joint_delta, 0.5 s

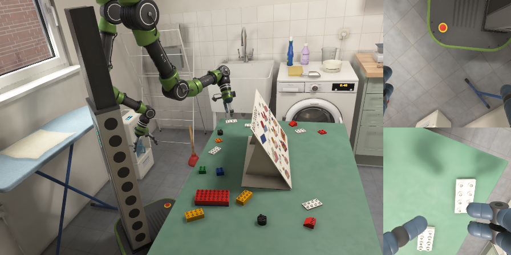R joints -18 14 78 -35 -111 -55, 533 -146 946, 12 -2 -99, 37 93 3, 42, tips 0 -30 130, 12 29 131, -12 29 130. L joints 0 -29 79 0 -87 0, 104 220 721, 4 0 -100, -100 0 -4, 126, tips 0 75 145, 12 -74 147, -12 -74 147. Torso joints 802. Base. Camera -293 -1399 1627, 37 81 -44, 88 -46 -11

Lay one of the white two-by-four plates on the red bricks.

R484640224544505593501t500500500i500500500m500500500 L499499501500501500500i500500500m500500500 B500500500
